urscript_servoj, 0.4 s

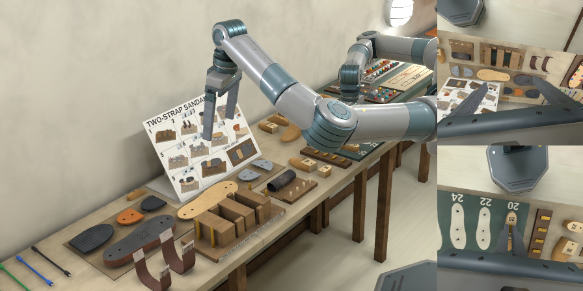R joints 82 38 -91 134 -98 91 -66, 423 -138 38, 0 0 -100, 30 95 0, 9. L joints 115 60 -84 82 -86 108 -157, 623 501 365, 20 0 -98, 0 100 0, 128. Torso joints 625. Base. Camera -21 1701 1001, 42 -78 -46, -89 -44 -8
servoj([1.4362, 0.6605, -1.5798, 2.3402, -1.7106, 1.5798, -1.1544]) # right
rq_move(237) # right
servoj([2.0064, 1.0483, -1.4659, 1.4304, -1.4938, 1.8864, -2.7408]) # left
rq_move(0) # left
set_torso([0.625])
set_base([0.000, 0.000, 0.0000])

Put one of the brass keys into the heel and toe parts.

servoj([1.4346, 0.6588, -1.5816, 2.3406, -1.7129, 1.5799, -1.1523]) # right
rq_move(204) # right
set_base([0.000, 0.000, 0.0001])
